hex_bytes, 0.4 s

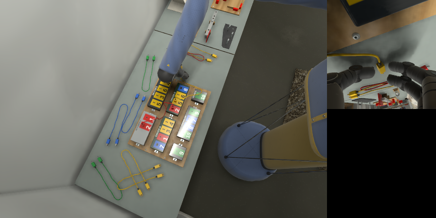R 51 1134 661, 23 81 54, -73 -22 64, 25, tips 0 -24 158, 15 23 161, -15 23 160. Base. Camera 2005, -5 95 32, 100 5 0

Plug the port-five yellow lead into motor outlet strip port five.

82F7E48608148167FED63800800800800800800800800800800800800
